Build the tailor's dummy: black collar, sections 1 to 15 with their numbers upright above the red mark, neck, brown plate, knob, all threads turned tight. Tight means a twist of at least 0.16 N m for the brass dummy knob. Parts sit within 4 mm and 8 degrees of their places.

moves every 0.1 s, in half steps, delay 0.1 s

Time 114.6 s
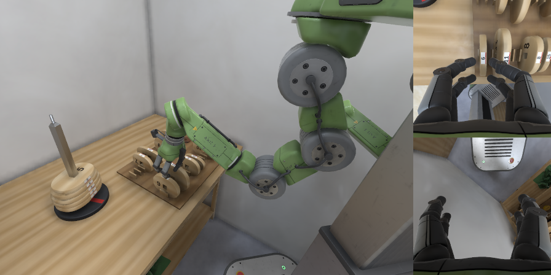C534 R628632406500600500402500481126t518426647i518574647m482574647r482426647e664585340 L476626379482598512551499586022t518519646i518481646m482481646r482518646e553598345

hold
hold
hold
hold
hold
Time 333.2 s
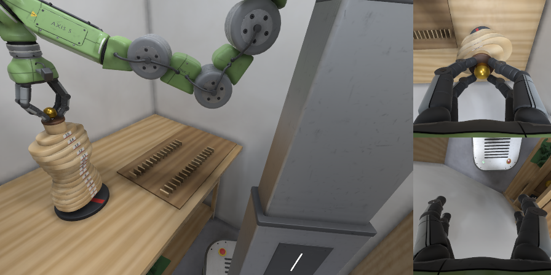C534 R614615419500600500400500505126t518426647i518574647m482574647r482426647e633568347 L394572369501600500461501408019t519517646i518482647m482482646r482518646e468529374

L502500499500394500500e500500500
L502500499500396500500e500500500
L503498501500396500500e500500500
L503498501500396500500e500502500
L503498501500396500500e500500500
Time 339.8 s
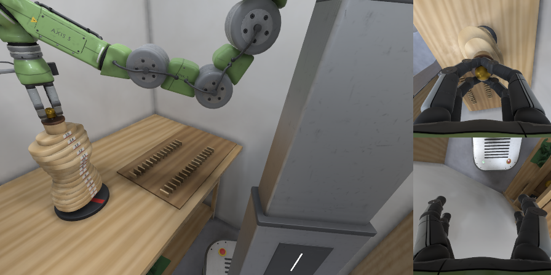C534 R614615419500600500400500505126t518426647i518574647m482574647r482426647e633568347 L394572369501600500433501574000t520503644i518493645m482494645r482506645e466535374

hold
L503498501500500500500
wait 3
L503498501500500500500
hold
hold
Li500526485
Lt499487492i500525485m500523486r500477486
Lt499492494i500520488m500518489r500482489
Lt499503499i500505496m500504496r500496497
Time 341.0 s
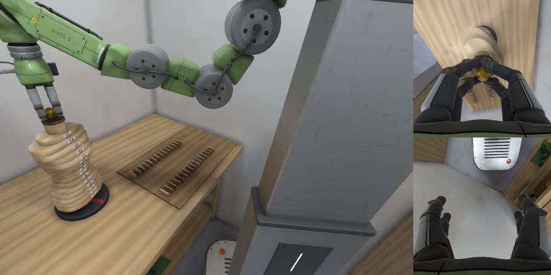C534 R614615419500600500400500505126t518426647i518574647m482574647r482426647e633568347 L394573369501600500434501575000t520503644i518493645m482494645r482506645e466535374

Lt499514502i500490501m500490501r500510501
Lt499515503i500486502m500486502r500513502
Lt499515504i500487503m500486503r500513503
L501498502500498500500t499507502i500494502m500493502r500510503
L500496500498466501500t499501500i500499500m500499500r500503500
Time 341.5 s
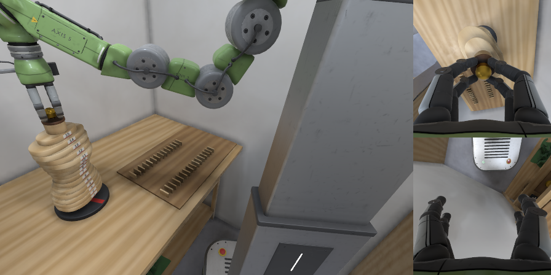C534 R614615419500600500400500505126t518426647i518574647m482574647r482426647e633568347 L394572369501600500434501575023t519520647i518481647m482481647r482518647e466535374

L500492500499424503500t500498500i500501500r500499500
L501492502501402502500i500502500m500502500r500497500
L503496501500396500500t500498500r500498500
L502498499500396500500
L502498499500396500500e500488500
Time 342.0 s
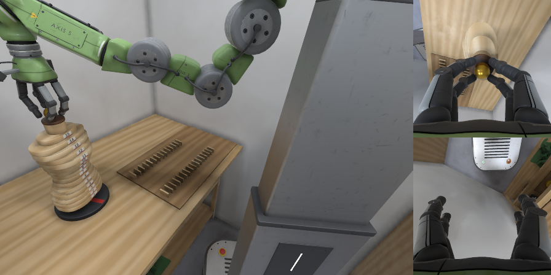C534 R614615419500600500400500505126t518426647i518574647m482574647r482426647e633568347 L394572369501600500400501508020t519518647i518482647m482482647r482518647e468529374

L502498499500396500500t500499500i500501499m500501500r500499500e498498501
L503498501500396500500e498502501
L503498501500396500500e498500501
L503498501500394500500e498500501
L503498501500394500500e498500501
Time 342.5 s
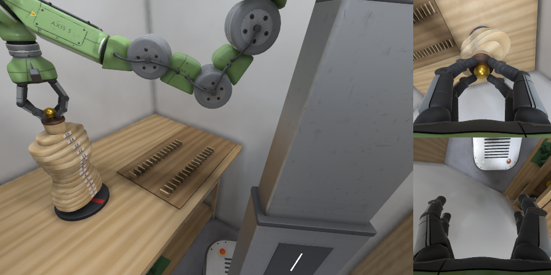C534 R614615419500600500400500505126t518426647i518574647m482574647r482426647e633568347 L394572369500600500438501422018t519517647i518483646m482483647r482517647e468529374

L503498501500396500500e497500499
L502498499500396500500e498498501
L502498499500396500500e498498501
L503498501500394500500e498500501
L503498501500396500500e498502501
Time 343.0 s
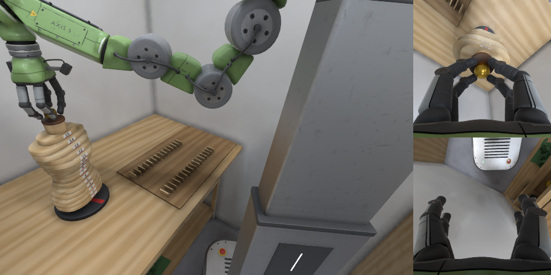C534 R614615419500600500400500505126t518426647i518574647m482574647r482426647e633568347 L394572369500600501530501405018t519517647i518483646m482483647r482517647e468529374

L503498501500396500500e498502501
L502498499500394500500e498500501
L502498499500394500500e500498500
L504498500500396500500e500500500
L504498500500396500500e500502500
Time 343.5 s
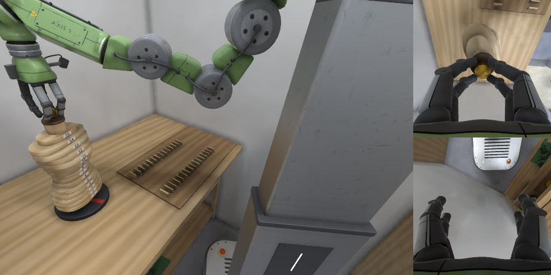C534 R614615419500600500400500505126t518426647i518574647m482574647r482426647e633568347 L394571369500600500596500473018t519517647i518483646m482483647r482517647e468529374

L503498501500396500500e498500501
L503498501500394500500e498500501
L503498501500394500500e498500501
L503498501498396501500e498500501
L502498499498396501500e498500501
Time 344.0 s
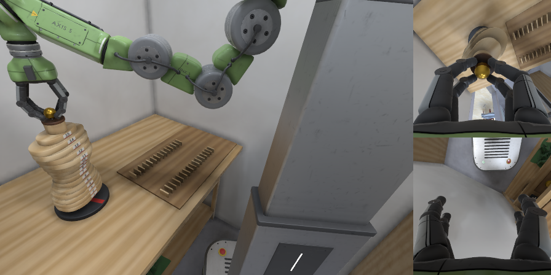C534 R614615419500600500400500505126t518426647i518574647m482574647r482426647e633568347 L394571369500600500576500565018t519517647i518483646m482483647r482517647e468529375

L503498501500396500500e500500500
L503498501500394500500e498500501
L502498499500394500500
L502498499498396501500e500494500
L503498501498428501500
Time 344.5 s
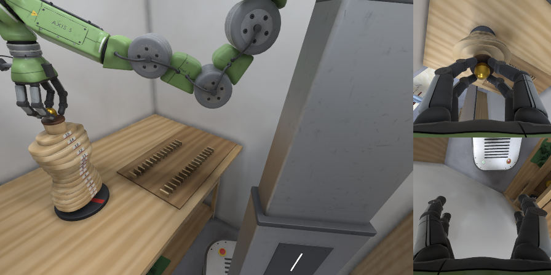C534 R614615419500600500400500505126t518426647i518574647m482574647r482426647e633568347 L394571369500600499478501598018t519517647i518483646m482483647r482517647e468528375

L503500501500470500500
L503498501
hold
Lt500499500m500501500r500498500
Lt500495500i500504500m500505500r500495500
Lm500505500r500495500
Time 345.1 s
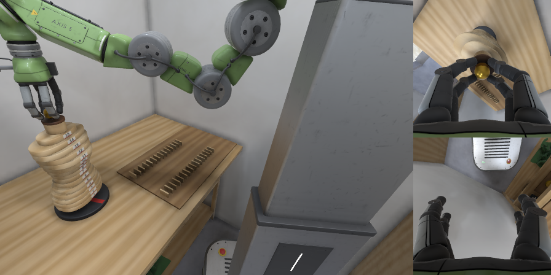C534 R614615419500600500400500505126t518426647i518574647m482574647r482426647e633568347 L394572369500600499466501594017t519517647i518483646m482484647r482516647e468528375

Lt500495500i500504500m500505500r500494500
Lt500495500i500504500m500506500r500494500
Lt500495500i500504500m500501500r500494500
Lt500501500i500505500r500499499
Li500505500
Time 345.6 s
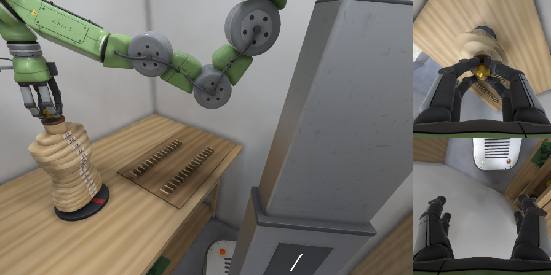C534 R614615420500600500400500505126t518426647i518574647m482574647r482426647e633568347 L394571369500600499466501594005t519511647i518490647m482487647r482510647e468528375

Lt500497499i500502499m500505498r500495498
Lt500488495i500512493m500516493r500483493
Lt500481491i500522487m500526486r500473486
Lm500524487
Lt499489495i500517492m500517492r500480490
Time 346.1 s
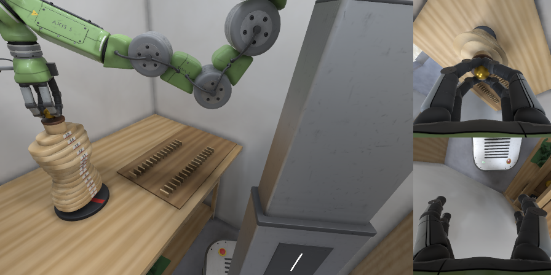C534 R614615420500600500400500505126t518426647i518574647m482574647r482426647e633568347 L394572370501600499466501594000t520503644i518495644m482495644r482505645e468528375

L502494499501530502500i500516492m500516492r500481490
L502494499501574502500t499491495i500517491m500517491r500480489
L502494499501598502500t499489494i500520489m500520489r500477487
L502496499500604500500t499487492i500522487m500522487r500474485
L502494499500606500500t499486492i500523486m500523486r500473484
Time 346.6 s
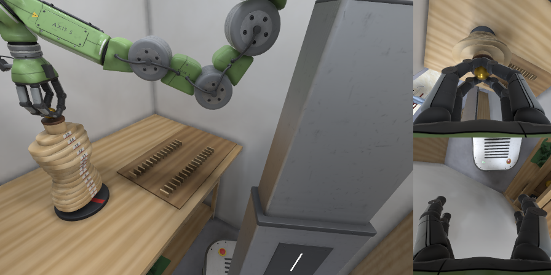C534 R614615420500600500400500505126t518426647i518574647m482574647r482426647e633568347 L394572369500600500529500596000t520502644i518495644m482496644r482505646e468531375

L502494499501606502500e497506499
L503494501501604502500
L503494501500604500500e499498498
L503494501500604500500
L503496501501604502500i500523486m500522487e497498499
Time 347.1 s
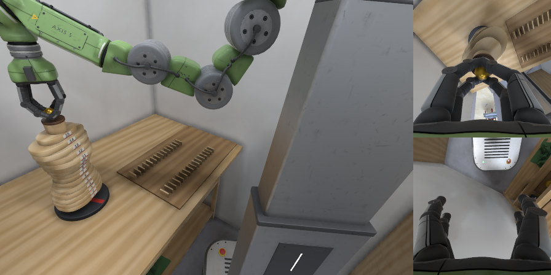C534 R614615419500600500400500505126t518426647i518574647m482574647r482426647e633568347 L394572369500600500596500529000t520501643i518495644m482497644r482505645e467533374

L503494501501606502500
L503494501500606500500t498487493e497496499
Re500500500 L502496499500604500500i500524486r500473484e497492499
L502496499500604500500
L504496500500606500500
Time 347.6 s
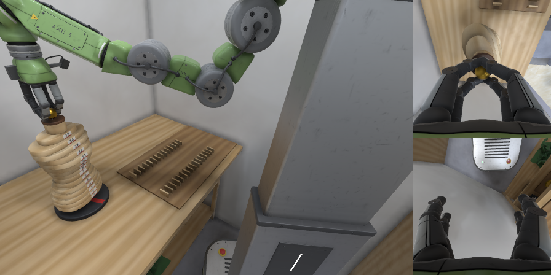C534 R614615420500600500400500505126t518426647i518574647m482574647r482426647e633568346 L394572369500600500577500436000t521500643i518494645m482498644r482504646e467533374

L503496501500606500500i500525485
L502496499500604500500m500522487
L502496499500604500500
L502496499500604500500
L502496499500606500500m500522486r500473483
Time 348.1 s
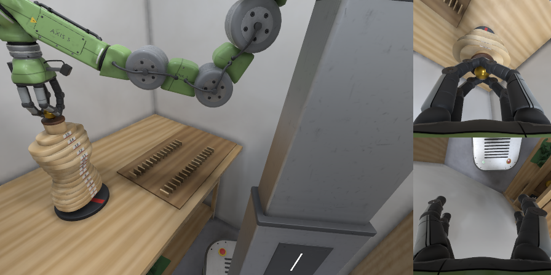C534 R614615420500600500400500505126t518426647i518574647m482574647r482426647e633568347 L394572370500600500490500401000t521500643i518494645m482498644r482504646e466537374

L502496499500606500500
L502496499500604500500
L502496499500604500500
L502496499500604500500
L502496499500604500500
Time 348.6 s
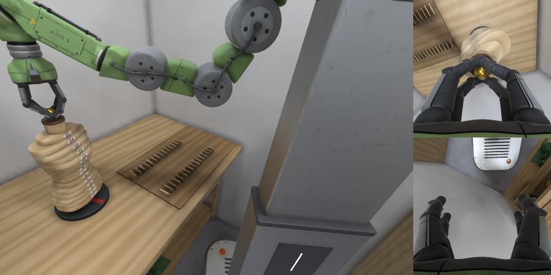C534 R614615420500600500400500505126t518426647i518574647m482574647r482426647e633568347 L394572370501600500407501462000t521500643i518494646m482498644r482504645e465537374

L502496499500606500500
L502496499501606502500i500526484
L502496499501604502500
L502496499500604500500
L502496499500604500500
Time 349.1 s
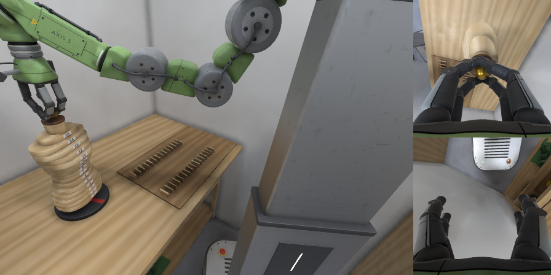C534 R614615420500600500400500505126t518426647i518574647m482574647r482426647e633568347 L394572370500600499412501548000t521500643i518494646m482498644r482504645e466537375

L502496499500574500500
L502496499500532500500
hold
hold
Lt498488493i500525485m500521487r500474484
Lt499497497i500515491m500511493r500485491
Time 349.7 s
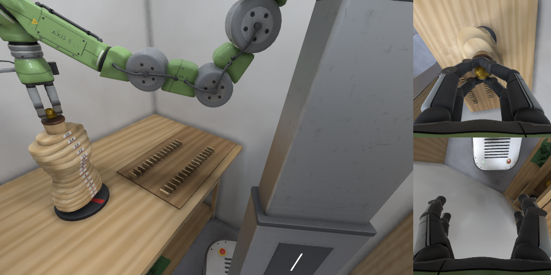C534 R614615420500600500400500505126t518426647i518574647m482574647r482426647e633568347 L394572370500600499434501575000t521500643i518494646m482498644r482504646e466537375

Lt499510502i500499499m500495500r500502499
Lt499517503i500490501m500486502r500512501
L500496500t498517504i500487502m500485503r500513501
Lt498512502i500488502m500486503r500513501
Lt499503501i500494501m500490502r500506501
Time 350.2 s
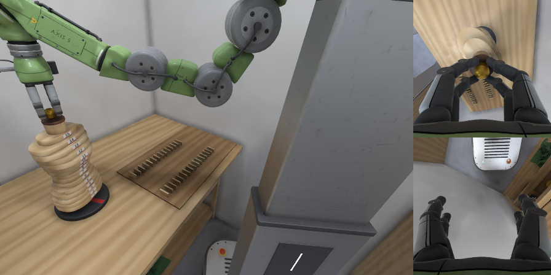C534 R614615420500600500400500505126t518426647i518574647m482574647r482426647e633568347 L394572369500600499433501574021t519519647i518482647m482482647r482518646e465537375

Lt499499500i500499500m500498500r500501500
L504498500500486500500i500502500m500502500
L503498501500448500500t500499500r500498500
L503498501500412500500m500503500
L503498501500398500500
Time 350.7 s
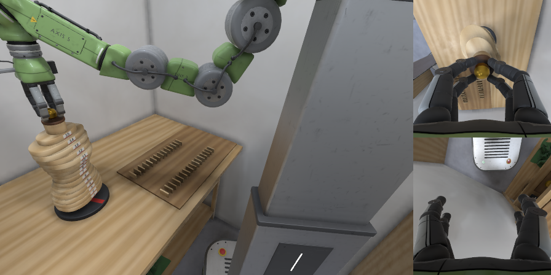C534 R614615419500600500400500505126t518426647i518574647m482574647r482426647e633568347 L394572369501600500407501537018t518517647i518483647m482483647r482517647e466535374

L503500501500396500500
L502500499500394500500
L502498499500396500500
L503498501498396501500e504490500
L504498500498396501500e500502500
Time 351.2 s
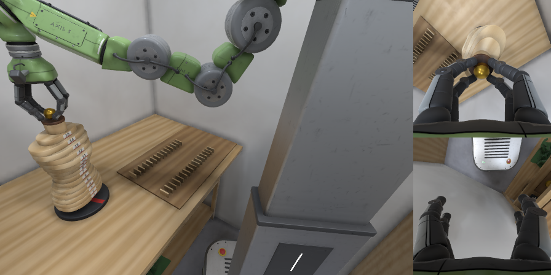C534 R614615419500600500400500505126t518426647i518574647m482574647r482426647e633568347 L394572369501600500412501452018t519517647i518483647m482483647r482517647e468529374

L503498501500396500500e499504498
L502498499500396500500
L502498499500394500500e500496500
L503496501500394500500e499502498
L503498501500396500500e500504500
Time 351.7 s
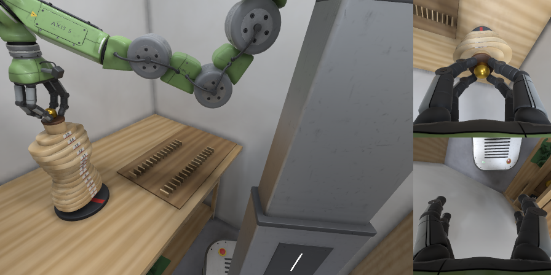C534 R614615419500600500400500505126t518426647i518574647m482574647r482426647e633568347 L394572369501600500492500400018t519517647i518483647m482483647r482517647e468529374

L503498501500396500500e500500500
L503500501500396500500e500498500
L502498499500394500500e500500500
L502498499500396500500e500502500
L503498501500396500500e500502500
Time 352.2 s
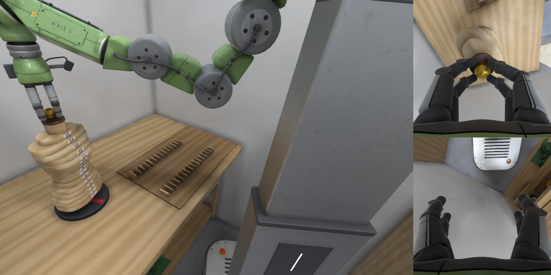C534 R614615419500600500400500505126t518426647i518574647m482574647r482426647e633568347 L394572369500600501584500446018t519517647i518483647m482483647r482517647e468530374

L503498501500396500500e501500502
L503498501500394500500e500500500
L503498501500394500500e500502500
L503498501498396501500e500502500
L502498499498396501500e500500500
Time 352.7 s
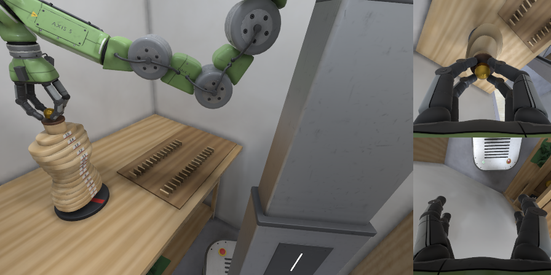C534 R614615419500600500400500505126t518426647i518574647m482574647r482426647e633568347 L394572369500600500592500540018t519517647i518483647m482483647r482517647e468530375

L502498499500396500500e500500500
L504498500500396500500e500502500
L504498500500394500500e500502500
L503498501500394500500e500500500
L503498501500394500500e500496500
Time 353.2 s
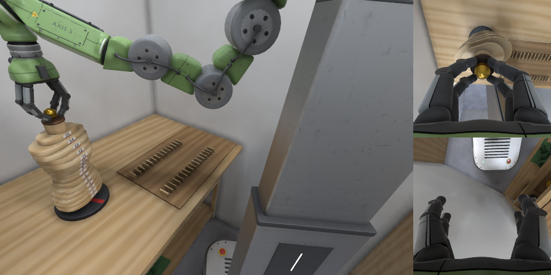C534 R614615419500600500400500505126t518426647i518574647m482574647r482426647e633568347 L394572369500600500517500599018t519517647i518483647m482483647r482517647e468530374

L503498501498396501500e501496502
L502498499498408501500
L502500499500448500500
L503498501500484500500
Le498506501
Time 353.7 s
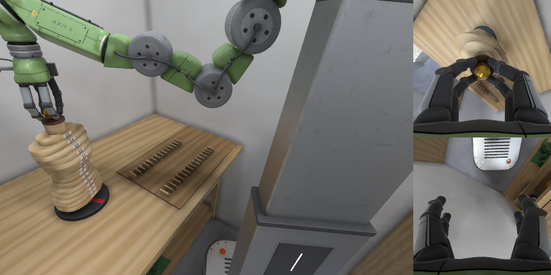C534 R614615419500600500400500505126t518426647i518574647m482574647r482426647e633568347 L394572369500600499465501594018t519517647i518483647m482483647r482517647e469528375

hold
hold
Lt500496500i500504500m500505500r500496500
Lt500495500i500506500m500506500r500495500
Lt500495500m500506500r500495500
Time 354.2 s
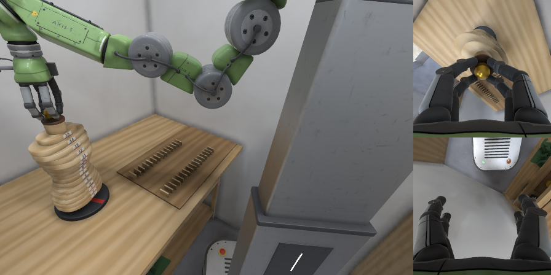C534 R614615419500600500400500505126t518426647i518574647m482574647r482426647e633568347 L394572369500600499465501594012t519514647i518486647m482487647r482514647e468528375

Lt500495500i500506500m500506500r500495500
Lt500495500i500506500m500506500r500495500
Lt500498499i500502499m500503498r500498499
Lt500492496i500513494m500514493r500487494
Lt500485492i500522488m500523487r500478488
L502498499501512502500t500486493i500520489m500521489r500479489
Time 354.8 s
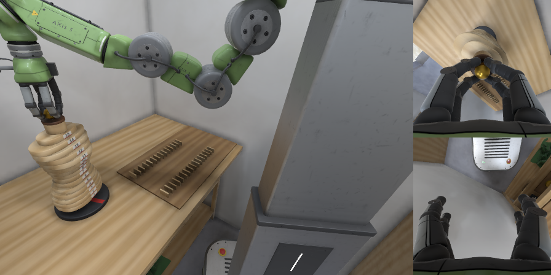C534 R614615419500600500400500505126t518426647i518574647m482574647r482426647e633568347 L394572369500600499465501594001t519509646i518491646m482491647r482510646e468529375

L503498501501552502500r500480490
L501496502500588500500t499490495i500520490m500521489r500478489
L499496503500604500500t499488493i500522487m500522487r500478488
L502496504500606500500t499486492i500525485m500525485r500476486
L502496504500606500500
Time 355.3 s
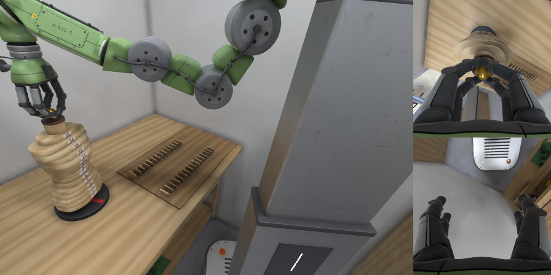C534 R614615419500600500400500505126t518426647i518574647m482574647r482426647e633568347 L394572369500600499529501596000t520504644i518493645m482495645r482507645e468532374

L502496504500606500500i500526485m500525485r500475486e496502500
L504496503503606501500
L504496503502604499500e500496500
L505496502500604500500e498494501
L505496502500606500500e498498501
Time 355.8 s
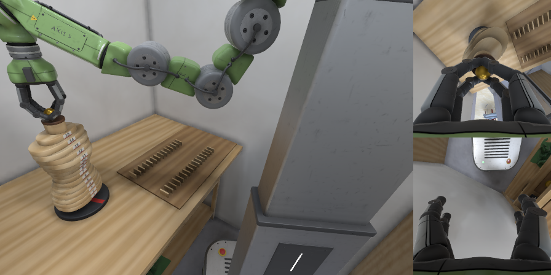C534 R614615419500600500400500505126t518426647i518574647m482574647r482426647e633568347 L393572369500600500596500529000t520504644i518494645m482495645r482506645e467533374

L505496502500606500500e498498501
L504496500500604500500e497498499
L506496499500604500500e497498499
L506496499500606500500e497498499
L504496498500606500500t498486492e496498500
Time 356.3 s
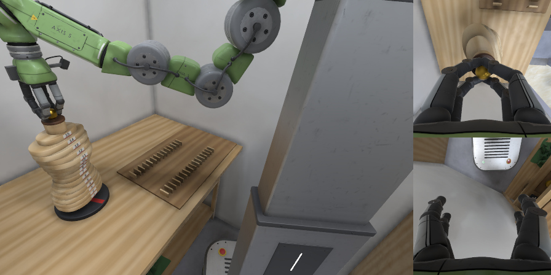C534 R614615420500600500400500505126t518426647i518574647m482574647r482426647e633568346 L394572370500600500577500436000t520504644i518494645m482495645r482506645e467533374

L505496497500604500500e496498500
L505496497500604500500e496498500
L503496496500604500500e497496499
L503496496500606500500e496498500
L503496496500606500500e496498500
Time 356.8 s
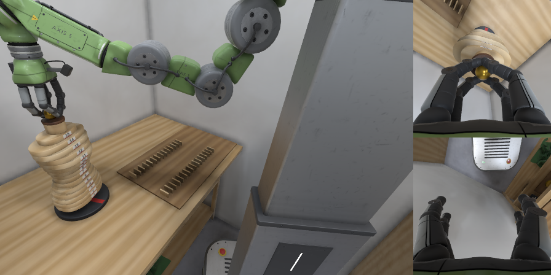C534 R614615420500600500400500505126t518426647i518574647m482574647r482426647e633568347 L394572370500600500480501402000t520504644i518494645m482495645r482506645e467533374

L501496497500604500500e496498500
L500496496500604500500e496496502
L501496497500606500500e498498501
L499496498500606500500e496500502
L499496498501604502500e498500501
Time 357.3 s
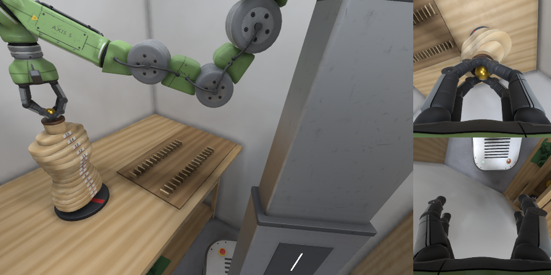C534 R614615420500600500400500505126t518426647i518574647m482574647r482426647e633568347 L394572370501600500411501454000t520504644i518494645m482495645r482506645e467533374

L499496498501604502500e498498501
L499496498500604500500e498498501
L499496498500604500500
L498496501501606502500
L498496501501592502500
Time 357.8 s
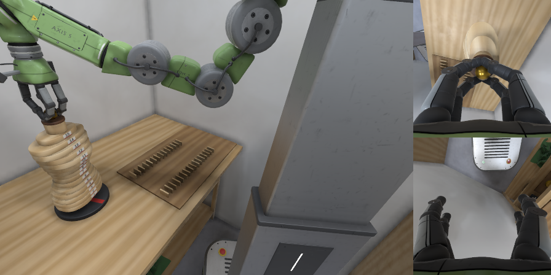C534 R614615420500600500400500505126t518426647i518574647m482574647r482426647e633568347 L394572369501600500412501548000t520504644i518493645m482495645r482506645e466535374

L498496501501552502500
L498496501500518500500
hold
hold
L500500500500500500500
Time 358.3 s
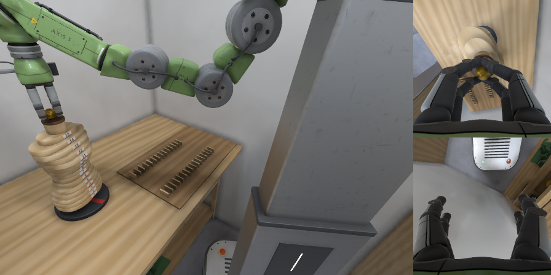C534 R614615419500600500400500505126t518426647i518574647m482574647r482426647e633568347 L394572369501600499433501575000t520504644i518493645m482495645r482506645e466536374

hold
L501498502
hold
L500500500500500500500
hold
Li500525485
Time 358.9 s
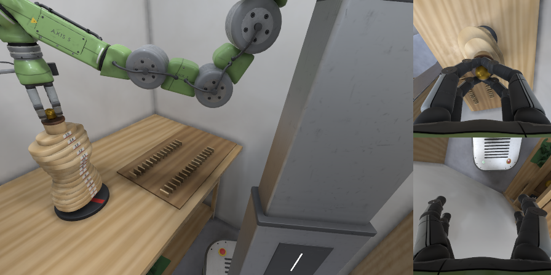C534 R614615419500600500400500505126t518426647i518574647m482574647r482426647e633568347 L394573369501600499434501575000t520504644i518494645m482495645r482506645e466536374

Lt498487492r500477485
Lt499488492i500524485m500524484
Lt499493495i500518490m500518489r500483490
Lt499504499i500503497m500502496r500498497
Lt499514502i500489501m500488501r500511501
L501498502t499515503i500486502m500485502r500513502
Lt499514504i500487503m500486503r500513503
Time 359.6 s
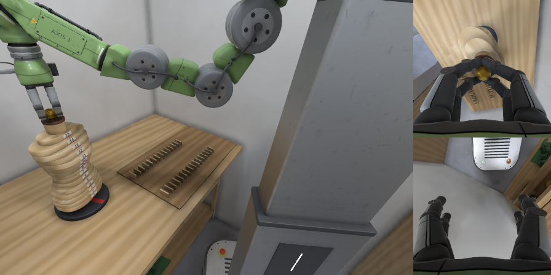C534 R614615419500600500400500505126t518426647i518574647m482574647r482426647e633568347 L394573369501600499434501575013t519516645i518486645m482486645r482514645e466536374

L502498499500496500500t499504502i500494502m500494502
L502496499499460503500t499499501i500499501m500500501r500501501
L503494501499418503500i500501500m500502500r500498500
L504496503501396502500
L503498501500392500500i500501500
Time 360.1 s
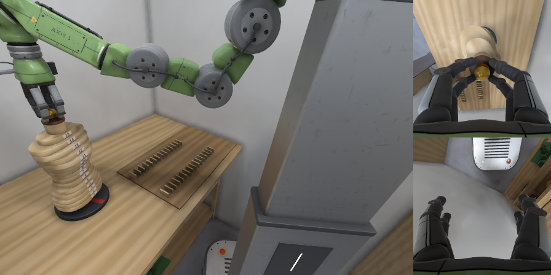C534 R614615419500600500400500505126t518426647i518574647m482574647r482426647e633568347 L394572369500600500406500534021t518519647i518481647m482482647r482519647e467533374

L502498499500392500500t500499500i500501500r500499500
L500498500500392500500i500501500m500501500e503484501
L503498501500390500500t500499500i500501500r500499500e500496500
L503498501500392500500e500500500
L503498501500392500500i500501500e500500500
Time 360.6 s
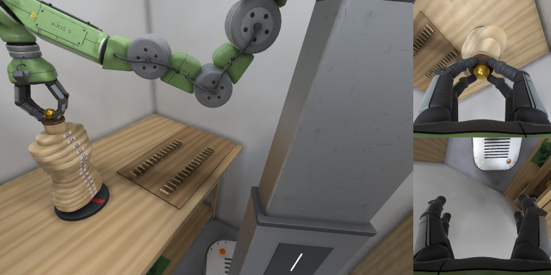C534 R614615419500600500400500505126t518426647i518574647m482574647r482426647e633568347 L394572369501600500416501445019t518518647i518482647m482482647r482518647e468529374

L503498501500392500500e498500501
L503500501500392500500e497504499
L502500499500390500500e497502499
L502498499500390500500e500498500
L502496499500392500500e500498500
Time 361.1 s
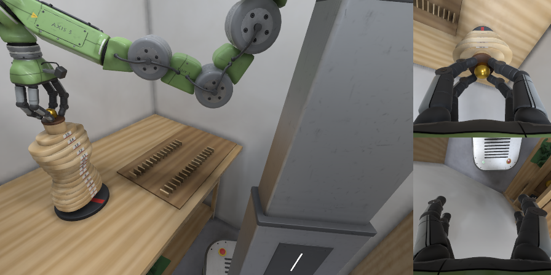C534 R614615419500600500400500505126t518426647i518574647m482574647r482426647e633568347 L394572369500600501503501400018t518517647i518483647m482483647r482517646e468530374

L504498500500392500500e500500500
L504500500500392500500e500500500
L503498501500392500500e500500500
L503498501500392500500e498500501
L503498501500390500500e498502501
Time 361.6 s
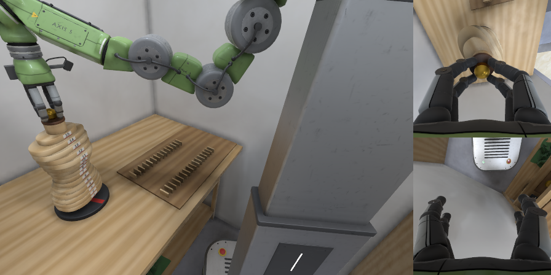C534 R614615419500600500400500505126t518426647i518574647m482574647r482426647e633568347 L394572369500600500591500458018t518517647i518483647m482483647r482517646e468530374

L503498501500390500500e498504501
L502498499500392500500e498500501
L502498499500392500500e500498500
L503498501500392500500e500500500
L503500501500394500500e500502500
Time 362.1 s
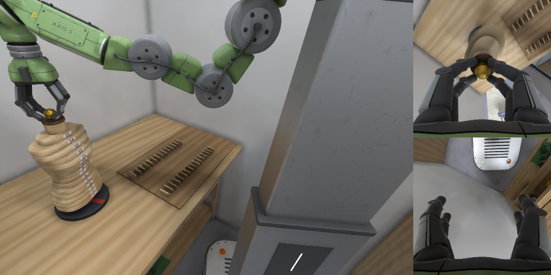C534 R614615419500600500400500505126t518426647i518574647m482574647r482426647e633568347 L394572369500600500588500547018t518517647i518483647m482483647r482517646e468530374

L503498501498428501500
L503498501498470501500
L503498501500494500500
hold
Lt500498500i500502500m500502500r500499500
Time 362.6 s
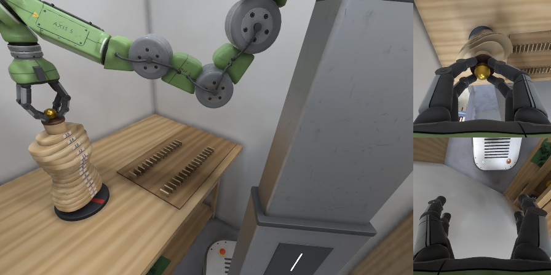C534 R614615420500600500400500505126t518426647i518574647m482574647r482426647e633568347 L394572369500600500561500580018t518517647i518483647m482483647r482517646e468529375

Lt500494500i500506500m500505500r500495500
Lm500506500
Lt500494500i500506500m500506500r500495500
Lt500494500i500506500m500506500r500495500
Lt500494500i500506500m500506500r500499500
